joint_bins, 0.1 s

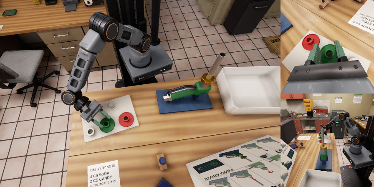R joints 61 37 93 66 76 52, 441 -346 67, 74 48 -46, 55 -84 1, 42. Torso joints 428. Base. Camera 730 -246 741, -46 15 -87, 39 92 -5

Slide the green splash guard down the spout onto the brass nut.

128 130 129 129 127 126 113 128 128 128 128
